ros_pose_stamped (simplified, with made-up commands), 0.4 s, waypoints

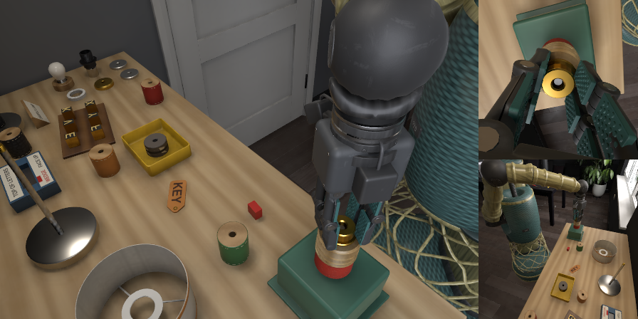R 419 391 185, 0 1 -100, -97 -26 0, 29. Camera 495 660 547, 12 -71 -69, -99 -12 -6
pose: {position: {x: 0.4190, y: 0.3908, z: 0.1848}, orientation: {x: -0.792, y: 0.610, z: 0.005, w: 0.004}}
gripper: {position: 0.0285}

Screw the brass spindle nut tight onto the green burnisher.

pose: {position: {x: 0.4202, y: 0.3914, z: 0.1881}, orientation: {x: -0.716, y: 0.698, z: 0.003, w: 0.002}}
gripper: {position: 0.0387}
